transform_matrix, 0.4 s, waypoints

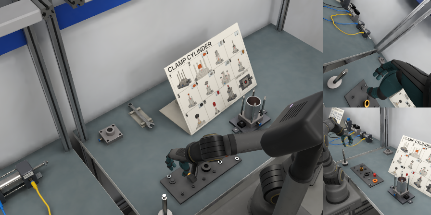R 265 237 210, 1 -1 -100, 97 23 1, 30, tips 13 18 104, 20 61 105, 5 61 105. Base. Camera -277 667 1220, 56 -39 -72, -60 -80 -3
matrix: -0.231 0.973 0.011 0.265 0.973 0.231 -0.014 0.237 -0.016 0.007 -1.000 0.210; gripper: 0.030; thumb: 0.013 0.018 0.104; index: 0.020 0.061 0.105; middle: 0.005 0.061 0.105
base: 0.000 0.000 0.000

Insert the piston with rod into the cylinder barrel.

matrix: -0.264 0.965 0.001 0.247 0.965 0.264 0.000 0.305 -0.001 0.001 -1.000 0.193; gripper: 0.031; thumb: 0.012 0.018 0.104
